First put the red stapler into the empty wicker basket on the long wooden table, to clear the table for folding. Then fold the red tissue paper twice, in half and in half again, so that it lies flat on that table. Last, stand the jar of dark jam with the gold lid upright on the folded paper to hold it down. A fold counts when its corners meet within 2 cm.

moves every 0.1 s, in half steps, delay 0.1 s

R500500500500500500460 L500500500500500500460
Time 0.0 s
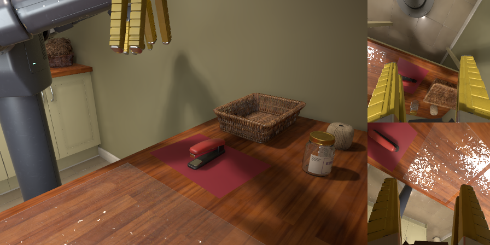C522 R482516361500600500476500403110e468479443 L457532482500600500523500597110e443471568

R516498490493502498500 L514510509500496500460
R539496474482506492500 L540524521500492500460
R554494467477506489500 L547528526500486500500
R558494466475506490500 L535522518500484500460
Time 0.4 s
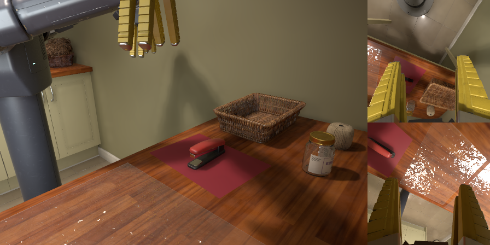C522 R488515358503600491474493404103e469482443 L463535485500600500519500598095e444472569

R553494465475506490500 L524516513500482500465
R554494467475506490500 L524514513500482498500
R556494468474506488500 L522512513500482498500
R558492468474504486500 L519512510500482500500
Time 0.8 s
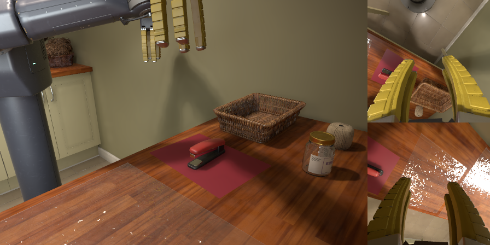C522 R500513350510596473468477408071e471489442 L468539489500600500505500600055e444476571

R558492468474504486500 L519512510500482500500
R560494469474506486500 L519512510502482500500
R560494469474506486500 L517510510502482500500
R561494471472504486500 L516510508500482500500
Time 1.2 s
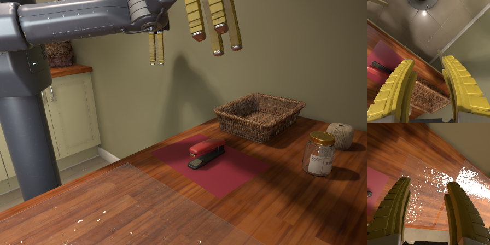C522 R513512343518587455461464415071e473499441 L473542491500600500491500600055e444478572

R561494473472502484500 L516510508500482500500
R562494475472502484500 L516510508500484500500
R560496477473502482500 L516510508500484498500
R559498482473500482500 L516510508500482498500
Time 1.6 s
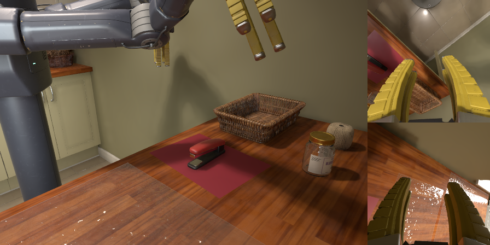C522 R527511337525574437455452425071e474510438 L476544493500600500478500598055e445480573

R558496486471500482500 L514510509500482500500
R558496484471500480500 L516510508500482500500
R569498488467496475500 L521512511500478500500
R587498494457490467500 L526516514500470500500
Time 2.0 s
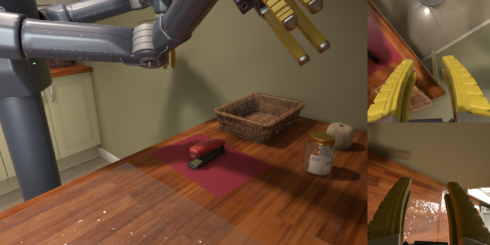C522 R540510334534554423447444436071e474523435 L480546495500600500464500593055e445482574

R594500506451484460500 L533522519500464500500
R591500517453478458500 L536524520500464500500
R582500532457468459500 L536522520500468500500
R572502544460462462500 L535520518500470500500e505526503
